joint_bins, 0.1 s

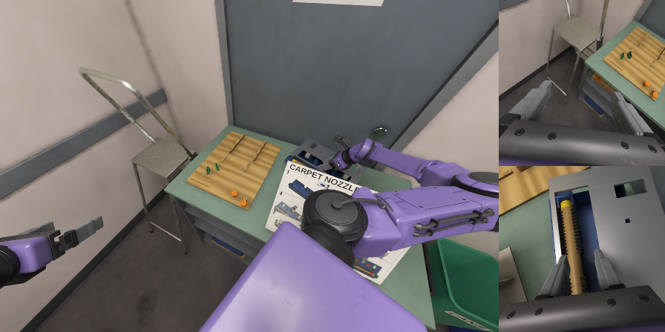R joints 80 138 69 96 118 47 -76, 183 -694 103, 56 -2 -83, -5 -100 -1, 41. L joints 144 54 44 129 76 36 30, 503 100 328, 57 -48 -67, -65 -76 0, 94. Torso joints 834. Base. Head -49 49. Camera 102 -59 707, 43 -49 -75, -75 -66 0

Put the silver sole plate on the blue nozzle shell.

128 128 128 128 127 128 128 118 128 128 128 128 129 128 127 255 128 128 128 128 128 128
